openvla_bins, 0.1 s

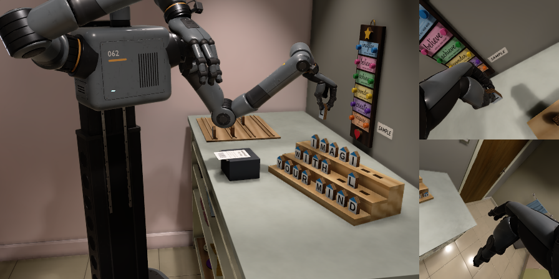R -24 -154 1007, 1 95 30, 60 24 -76, 96, tips 17 -13 122, 29 106 123, 6 107 125, -18 107 121. L 428 -124 1577, 1 95 30, -95 10 -29, 7, tips 16 -36 123, 25 -58 125, 6 -59 124, -14 -43 56. Base. Camera 1400, -1 -95 -30

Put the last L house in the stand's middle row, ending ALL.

128 128 128 128 128 128 255 128 128 128 128 128 128 128 128 128 128 128 128 132 131 110 127 127 127 0 128 128 128 128 128 128 128 128 128 128 128 128 128 128 128
